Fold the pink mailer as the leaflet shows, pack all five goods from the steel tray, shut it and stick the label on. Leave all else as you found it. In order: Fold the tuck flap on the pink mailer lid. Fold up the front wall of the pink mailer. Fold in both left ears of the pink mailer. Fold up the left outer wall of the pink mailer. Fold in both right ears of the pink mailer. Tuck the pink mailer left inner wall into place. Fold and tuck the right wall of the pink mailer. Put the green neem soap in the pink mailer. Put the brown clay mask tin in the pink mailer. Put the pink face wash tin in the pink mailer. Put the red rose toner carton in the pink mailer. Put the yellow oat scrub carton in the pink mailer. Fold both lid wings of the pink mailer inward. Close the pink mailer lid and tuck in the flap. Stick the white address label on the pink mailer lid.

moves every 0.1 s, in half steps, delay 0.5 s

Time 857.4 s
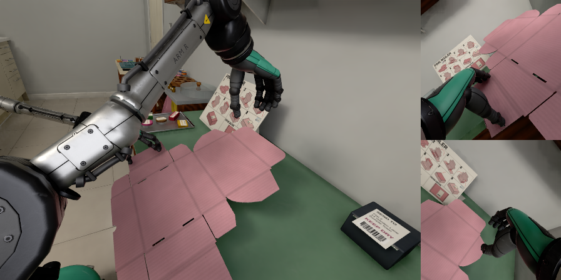C529 R526538364513599509580485559052t515513624i521580625m504580625r488581622l472583609e463530283 L447610406552585509417552482096t514515622i521394624m504393625r487393622l472396602e320561390

Lm499503501
L508516506m499504501
Lt502492502
Lm499505501
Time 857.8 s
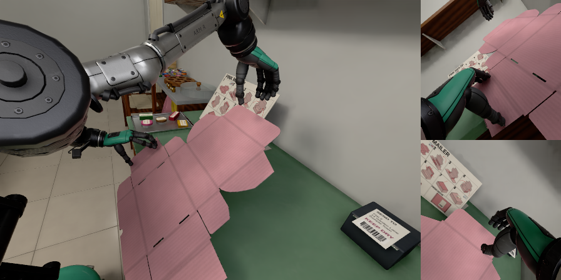C529 R530538383511599507580487559052t515513624i521580625m504580625r488581622l472583609e461517297 L445610405566573516428568487096t514514622i521394624m505392625r487393622l472396602e318566376

hold
Lt503491503m499506502
R506506505
R508506506
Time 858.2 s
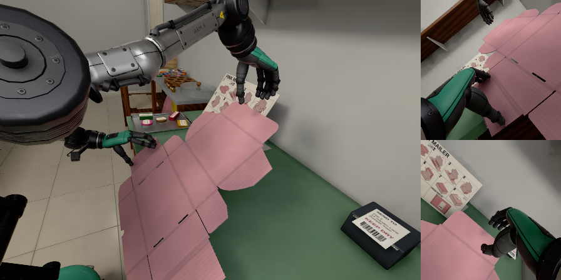C529 R530538383512599508580486558052t515513624i521580625m504580625r488581622l472583609e461517297 L445610405567572517428569488096t514513623i521394624m504391625r487393622l472396602e318566376

Lt503490503m499506501
R505504504 Lm499507501
hold
Lt503490503
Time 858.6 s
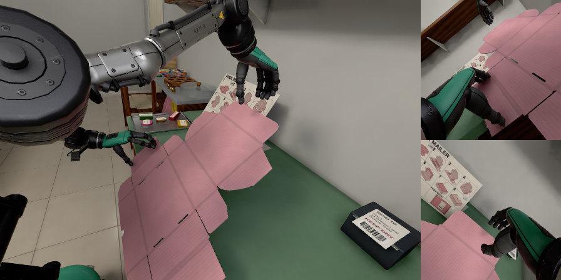C529 R530538383512599508580486558052t515513624i521580625m504580625r488581622l472583609e461517297 L445610405567572517428569488096t514514622i521394624m504392625r487393622l472396602e318566376

R508516506499500502500
R516536509498500503500e497486510 Lm499507501
R520548513498500503500e495478516 Lt503489503
R523550512498500503500e490474523 Lm500507501
R517548508498500503500e491482518
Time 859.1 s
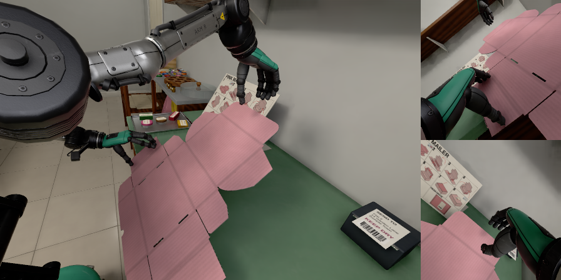C529 R531539383512599508580486558052t515513624i521580625m504580625r488581622l472583609e460517297 L445610405567572517428569488096t515513623i521394624m504393625r487393622l472396602e318566376

R504544501496500505500e496500502
R491532496498500506500e510514483
R482518491498500506500e518522466 Lt503488503
R477502488496500505500e521518463
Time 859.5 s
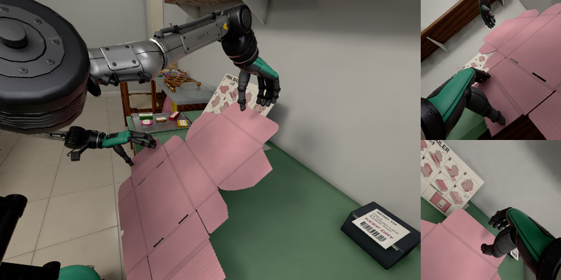C529 R533546385510599507580488559052t515513624i521580625m504580625r488581622l472583609e459513301 L445610405567572517428569488096t515513623i521394624m504394625r487393622l472396602e318566376

R472488487495500506500
R464470488494500508500
R451452485494500508500 Lm499506501
R446448485494500508500i501499500 L511516506497500500500t503487503
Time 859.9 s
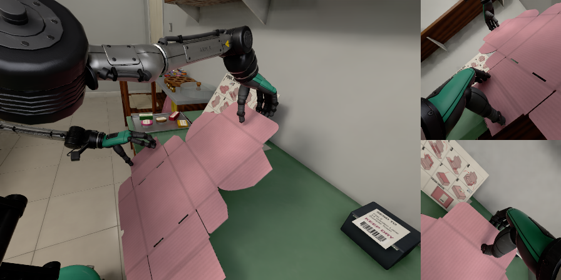C529 R532553384506600505580492559052t515513624i521580625m504580625r488581622l472583609e460515298 L445610405567572517428569488096t515513623i521394624m504394625r487393622l472396602e318566376

R450456487 L514518508495500506500t503488503
R452470491498498506500i501498501 L516518509491498516500t503489503
R455484493497498508500 L518520509488498523500t503489503
R454496495 L520520510484500528500t503491502
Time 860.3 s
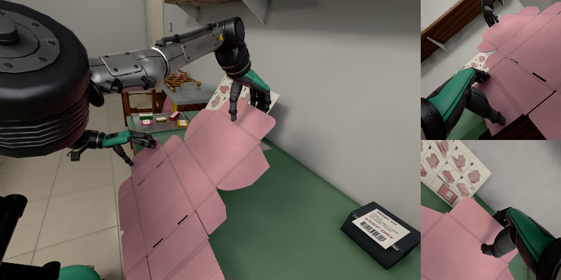C529 R525550381503600502581496559052t515513624i521581625m504580625r488581622l472583609e463516293 L445610405567572517428569489096t515513623i521394624m504394625r487393622l472396602e318566376

R449504494i500498500 L517522510482500531500m499506502
R448512493 L516524509482500531500t505491502
R450520493i500498499e502518481 L514526508482498534500t505491502
R453526492e502518481 L513528510482498534500t505493502m500505502
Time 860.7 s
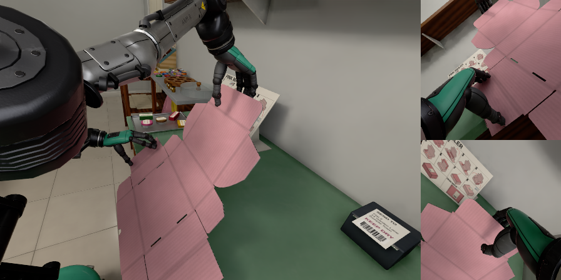C529 R512539377499600500581501559052t515513624i521581626m504580625r488581622l472583609e466518286 L446610405560579514423562485096t514514622i521394624m504394625r487393622l472396602e319563385

R453530492 L510528510483498530500t505495501
R452532491i500498500 L507530508484498528500
R450530493 L505530506485498526500
R444528488497500500500 L504532505489498522500
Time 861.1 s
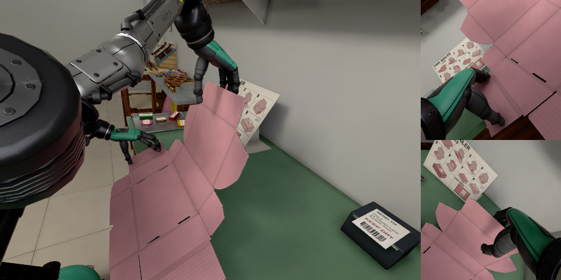C529 R501539375498600499580502559052t515513624i521581626m504580625r488581622l472583609e466521283 L447611406544590505412544481096t513514622i521394624m504394625r487393622l472396602e323556401

R436524482 L500532503492498514500t504495501m498505501e524500505
R446516485 L497532500494498508500
R475508494 Lt504494502
Lt504494502
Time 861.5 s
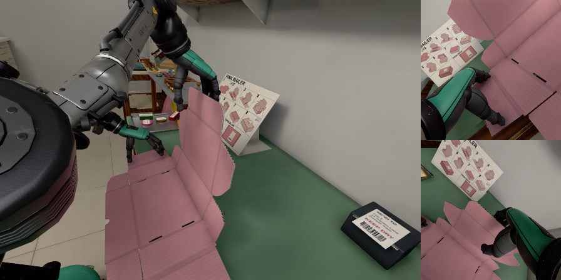C529 R489546372498600499580502559052t515513624i521580625m504580625r488581622l472583609e466528277 L449613407519598494404517477096t515514622i521394624m505394626r487393622l472396602e336547415

hold
R502500504 Lm497504501
L493530500t503493502m497503501
Ri499499500
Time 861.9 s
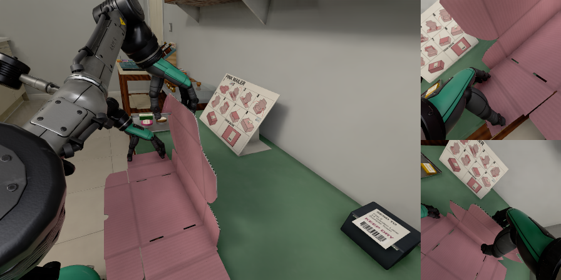C529 R476550367498600499581502559052t515513624i521580625m504580625r488581622l472583609e465532274 L449613407509599489403506476096t515514622i521394624m505394626r487393622l472396602e339546417

R499498504 L493530500m497502501
R499498504
hold
Ri501499500
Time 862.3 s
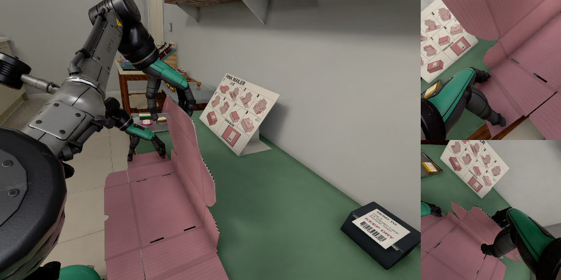C529 R477550367498600498581503559052t515513624i521580625m504580625r488581622l472583609e465532274 L449613407509599489403506477096t515515622i521394624m505395626r487393622l472396602e339546417

Lm498502501
Lt504494501
hold
hold
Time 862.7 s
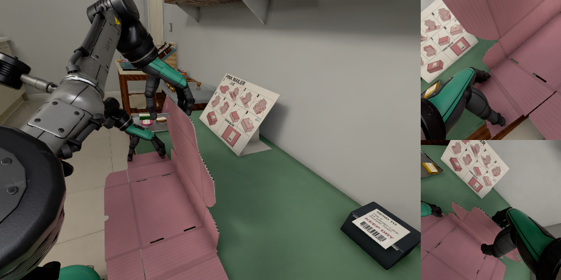C529 R476549368498600498580503559052t515513624i521580625m504580625r488581622l472583609e465532275 L449613407509599489403506477096t515514622i521394624m504394626r487393622l472396602e339546417

R502502504 Lm497502500
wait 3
R462506484496498505500t500497500i501501500m500503500r500503500l500503500
R423512462494496508500t500492500i501508500m500508500r500508500l501506500
R408518456492496511500t500486500i501515500m500514500r500514500l501509499e496520479
R407524460489496514500t500483500i500518499m500517500r500517500l501511497e494516488
R411538468486496519500t500483499i500523496m500518500r500518500l500512495e500502493 Lm498502502
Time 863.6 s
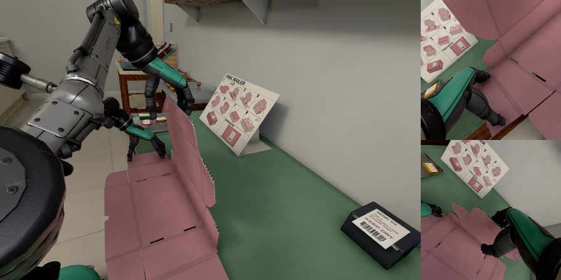C529 R476549368498600498580503559052t515513624i521580625m504580625r488581622l472583609e465532275 L449613407509599489403506477096t515514622i521394624m504394625r487393622l472396602e339546417

R416550475483498522500t500487499i500518495m500513500l499512494e509484494
R423564479482500524500i500510497l499508496e512476497
R430574483482500524500i499498501m500503499e507482500
R444582491482500524500t500499500i499494503e496504505
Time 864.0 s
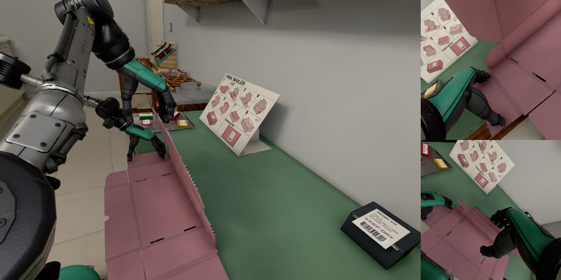C529 R462551360493600495579508561067t515506624i522589626m504588626r488588622l473589609e464535271 L449613407509599489403506477096t515514622i521394624m504394625r487393622l472396602e339546417

R464582501483500522500r500501500e487524510
R507568520488500516500i500497501
R550550540494500508500
R573538550m501500501
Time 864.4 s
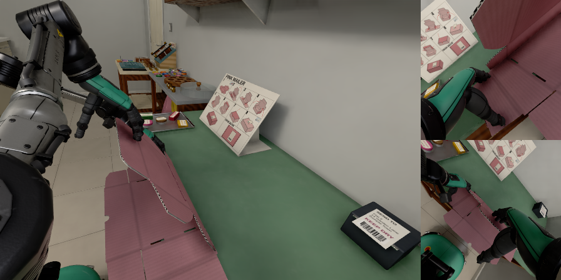C529 R443561353479596484576526560096t515489623i522613621m504606626r487606622l472602604e465533270 L449613407509599489403506477096t515514622i521394624m504394626r487393622l472396602e339546417

R580534550 Lm498502500
R576534542
R566534535i501505498m500499500
R562534531i500504499
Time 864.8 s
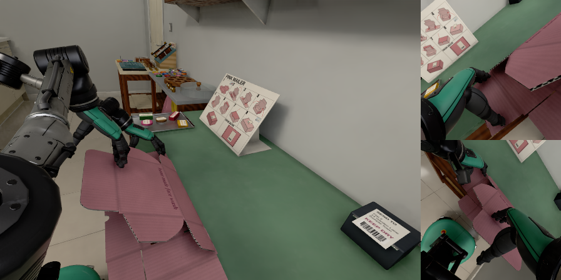C529 R435577352466590473571544556096t515488623i521606624m504607625r487607622l472604602e464536272 L449613407509599489403506477096t515514622i521394624m504394626r487393622l472396602e339546417

R558534529i500503499
R550534523
R538532519t501502501
R522532511e496500509
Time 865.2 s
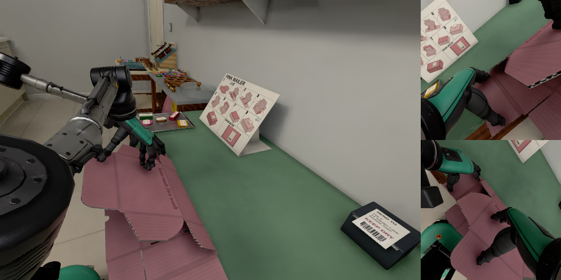C529 R452586363464589471570546555096t515487623i521603625m505607625r487607622l472604602e462535278 L449613407509599489403506477096t515514622i521394624m504394625r487393622l472396602e339546417

R505532504t501504501
R494532498
R486534495500500500500t500506502
R488532493 Lm499502501
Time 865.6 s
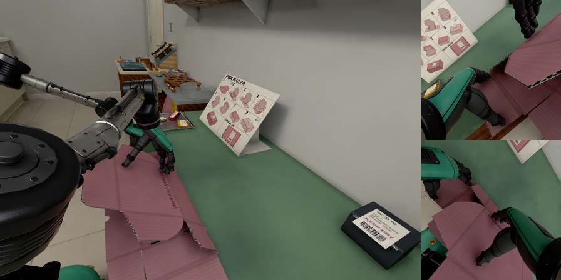C529 R463593368464589472570546555096t515486622i521606624m504606625r487607622l472604602e460536283 L449613407509599489403506477096t515514622i521394624m504393625r487393622l472396602e339546417

Rt501507502i501500500
Rt501507502m501499502 Lm500502501
hold
Rt501506502i502500500
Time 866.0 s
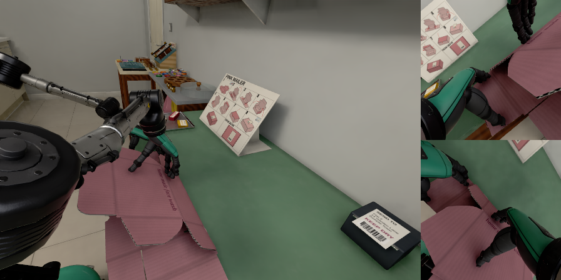C529 R464598369466590473571544556096t515485622i520606624m504607624r487607622l472604602e460537283 L449614407508599488403505477096t515514622i521394624m503394625r487393622l472396602e340545417

Rm501498502
Rt501502500 Lt503495501
Rt500499499m501497502 Lm500502500
Rt500496499m501497503
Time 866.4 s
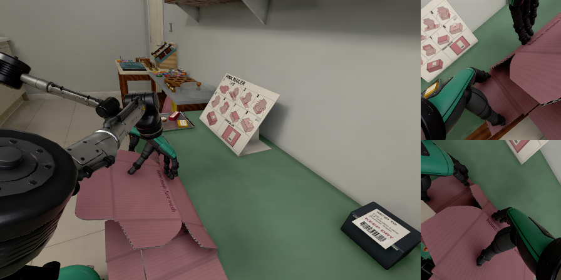C529 R463598369468591474572541556096t515487622i520606624m503607624r487607622l472604602e460537282 L449613407508599488403505476096t515513622i521394624m503394625r487393622l472396602e340546417

Rt500494499 Lm501502500
Rt500496499m501497503
Rm501497502
Lt502495501m500503501
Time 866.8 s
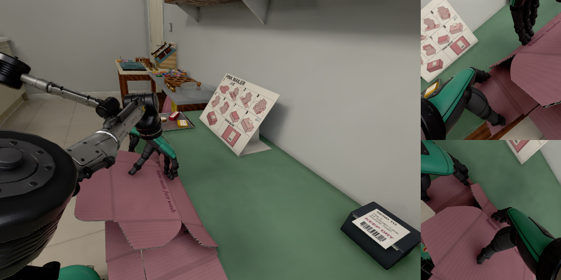C529 R463599369468591475572541556096t515489622i521606624m504608624r487607622l472604602e460537282 L449613407508599488403505476096t515513622i521394624m503394626r487393622l472396602e340546417

Rm501497501
Ri499500500
hold
Lt501495501
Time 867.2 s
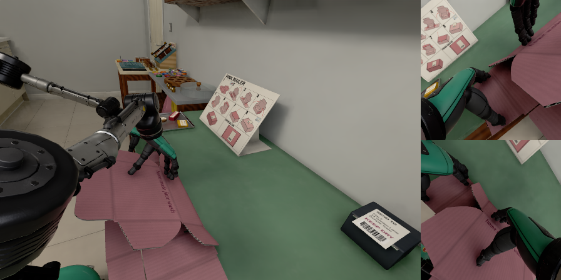C529 R463599369468591474572541556096t515485622i522606624m504607626r487607622l472604602e460537282 L449614407507599488403504476096t516513622i521394624m504393625r487393622l472396602e340546417

hold
R494516495
R490498490t499500499
R488474483
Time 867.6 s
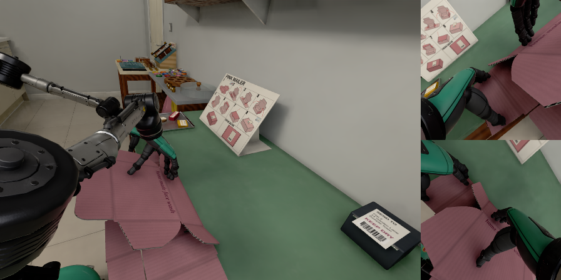C529 R463599369468591474572541556096t515485621i522606624m504607625r487607622l472604602e460537282 L449614407507599488403504476096t516513622i521394624m504393625r487393622l472396602e340546417

R488450479
R489436474499500502500t500499500
R486428465502500497500m500501499 Lm499502502
R485422454505500494500m499502498e524474445
